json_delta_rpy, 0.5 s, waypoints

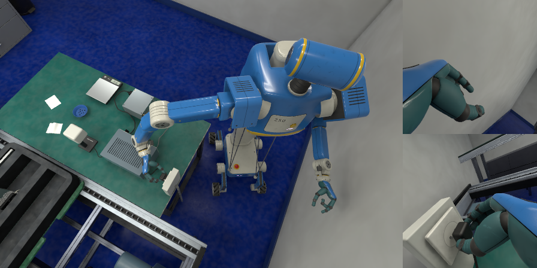R 282 -590 145, 46 78 -42, 87 -50 2, 30, tips 14 24 124, 21 68 125, 4 69 125. L 482 194 197, 69 -70 -20, -72 -64 -25, 19, tips 15 -23 125, 15 -70 125, 7 -43 74. Base. Camera 532 -442 1297, -39 6 -92, 5 100 5

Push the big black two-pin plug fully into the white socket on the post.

{"right": {"position": {"x": 7.4, "y": 12.8, "z": 0.2}, "rotation": {"roll": -0.1, "pitch": -0.1, "yaw": 0.0}, "grip": 0.15, "thumb": {"thumb_x": 3.9, "thumb_y": 40.4, "thumb_z": -17.1}, "index": {"index_x": -1.0, "index_y": -28.0, "index_z": -11.0}, "middle": {"middle_x": 0.0, "middle_y": -16.0, "middle_z": -6.0}}, "left": {"position": {"x": 0.5, "y": 0.0, "z": -0.2}, "rotation": {"roll": 0.0, "pitch": 0.1, "yaw": 0.0}, "thumb": {"thumb_x": 0.4, "thumb_y": -0.1, "thumb_z": 0.0}, "index": {"index_x": 0.3, "index_y": 0.1, "index_z": 0.0}, "middle": {"middle_x": 0.0, "middle_y": 0.0, "middle_z": 0.1}}, "base": {"forward": -0.1, "left": 0.0, "turn_left": 0.0}}
